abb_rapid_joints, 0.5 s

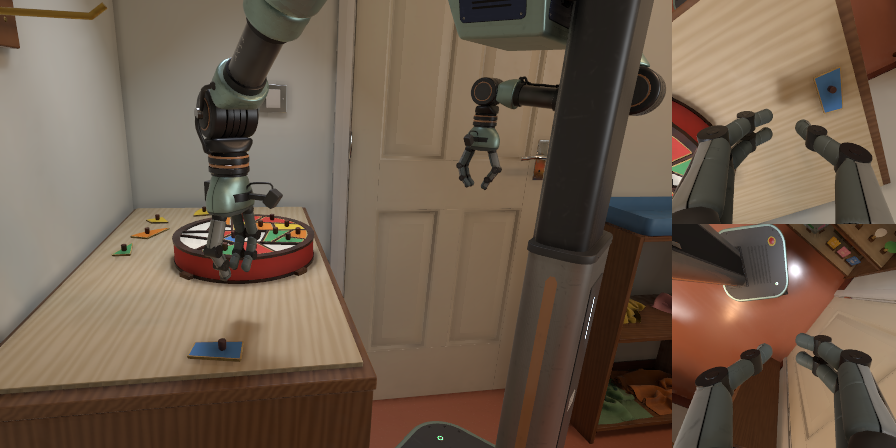R joints -45 -3 140 -2 -94 1, 180 -230 160, 0 0 -100, 100 -6 0, 25, tips 0 -22 146, 12 21 146, -12 21 146. L joints -44 73 101 64 -51 -56, 259 518 112, 0 0 -100, -35 94 0, 25, tips 0 21 146, 12 -20 147, -12 -20 147. Torso joints 939. Base. Camera -280 915 382, 61 -74 -29, -76 -65 3
T_ROB_R: MoveAbsJ [-45.5,-3.4,139.5,-2.3,-93.7,0.6], vmax, fine, tool0;
T_ROB_R: g_MoveTo 25.4;
T_ROB_R: Set_thumb [0.0,-21.7,145.6];
T_ROB_R: Set_index [11.5,20.8,146.5];
T_ROB_R: Set_middle [-11.5,20.8,146.5];
T_ROB_L: MoveAbsJ [-43.6,72.6,100.7,63.6,-50.7,-56.4], vmax, fine, tool0;
T_ROB_L: g_MoveTo 24.6;
T_ROB_L: Set_thumb [0.0,21.4,145.6];
T_ROB_L: Set_index [11.5,-20.4,146.6];
T_ROB_L: Set_middle [-11.5,-20.4,146.7];
Set_torso [938.6];
Set_base [0.0,0.0,0.0];

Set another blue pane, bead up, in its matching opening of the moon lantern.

T_ROB_R: MoveAbsJ [-45.3,-3.1,139.4,-2.1,-93.9,0.9], vmax, fine, tool0;
T_ROB_R: g_MoveTo 25.2;
T_ROB_R: Set_thumb [0.0,-22.0,145.7];
T_ROB_R: Set_index [11.5,20.7,147.2];
T_ROB_R: Set_middle [-11.5,20.7,147.2];
T_ROB_L: MoveAbsJ [-44.4,65.9,84.9,70.7,-43.8,-77.3], vmax, fine, tool0;
T_ROB_L: Set_thumb [0.0,21.5,145.6];
T_ROB_L: Set_index [11.5,-20.2,146.5];
T_ROB_L: Set_middle [-11.5,-20.4,146.6];
Set_base [0.1,0.0,0.0];
